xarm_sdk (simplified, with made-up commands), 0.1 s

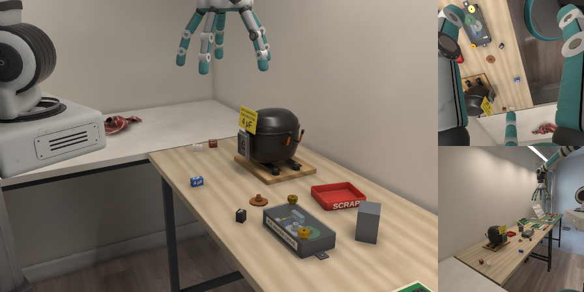R 354 -258 429, 0 0 -100, 0 100 0, 158, tips 0 -90 147, 85 -28 147, 53 73 147, -53 73 147, -85 -28 147. Base. Camera -208 -804 550, 65 67 -36, 71 -71 -3
arm.set_servo_cartesian([354.4, -258.3, 429.5, -180.0, -0.1, 180.0])
arm.set_gripper_position(850)
arm.move_thumb(0.0, -89.8, 146.7)
arm.move_index(85.5, -27.9, 146.7)
arm.move_middle(52.8, 72.8, 146.7)
arm.move_ring(-52.8, 72.8, 146.7)
arm.move_little(-85.5, -27.9, 146.7)
base.move(0.0, 0.0, 0.0)

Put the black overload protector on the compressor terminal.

arm.set_servo_cartesian([356.7, -256.0, 421.6, -180.0, -0.1, 175.5])
arm.set_gripper_position(838)
arm.move_thumb(0.0, -84.8, 146.7)
arm.move_index(80.5, -26.4, 146.7)
arm.move_middle(49.8, 68.3, 146.7)
arm.move_ring(-49.8, 68.3, 146.7)
arm.move_little(-80.5, -26.4, 146.7)
base.move(-0.3, -0.2, 0.0)
